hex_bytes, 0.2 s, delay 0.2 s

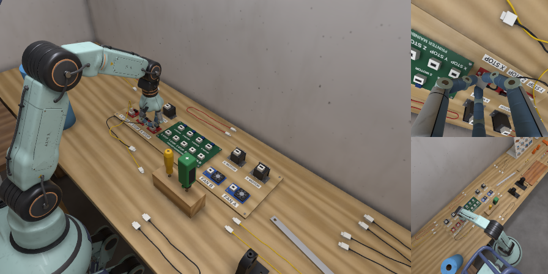R -184 753 872, 0 100 1, -73 -1 68, 14, tips 0 -13 144, 14 5 145, -15 7 146. Base. Camera 1679, 3 69 73, 100 -4 0

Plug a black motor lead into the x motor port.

98F6728148147FB7ECFFF800800800800800800800800800800800800
